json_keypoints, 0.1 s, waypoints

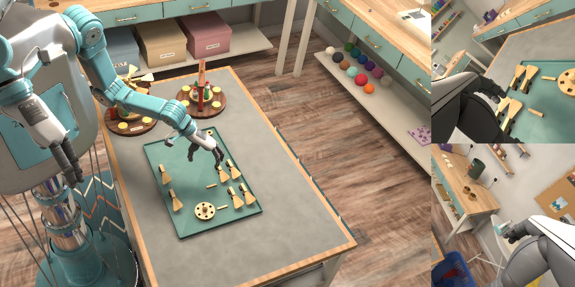R 440 -115 615, 0 0 -100, 100 -8 0, 96, tips 15 -12 123, 21 106 124, 4 106 125. L 366 397 122, 0 1 -100, -83 -55 -1, 79, tips 15 1 124, 24 -94 126, 7 -94 125. Base. Camera 966 -324 1208, -42 54 -73, 76 65 4
{"right": {"points": [439.3, -114.4, 734.9, 381.8, -109.7, 614.7, 497.4, -119.5, 615.1], "thumb": [15.0, -12.0, 123.1], "index": [21.2, 105.6, 124.3], "middle": [4.0, 106.3, 125.3]}, "left": {"points": [365.9, 395.6, 242.4, 325.0, 369.1, 122.1, 407.7, 424.2, 122.8], "thumb": [14.9, 0.6, 124.2], "index": [24.1, -93.7, 125.5], "middle": [6.9, -93.9, 125.4]}, "base": [0.0, 0.0, 0.000]}

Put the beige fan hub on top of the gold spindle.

{"right": {"points": [440.2, -115.1, 734.5, 381.7, -110.7, 614.8, 497.4, -119.2, 614.2]}, "left": {"points": [444.3, 311.3, 215.1, 404.6, 283.1, 94.7, 485.1, 341.0, 95.5], "thumb": [15.0, 0.0, 124.2], "index": [24.0, -93.3, 125.5], "middle": [6.9, -93.4, 125.4]}, "base": [0.1, -0.2, 0.000]}
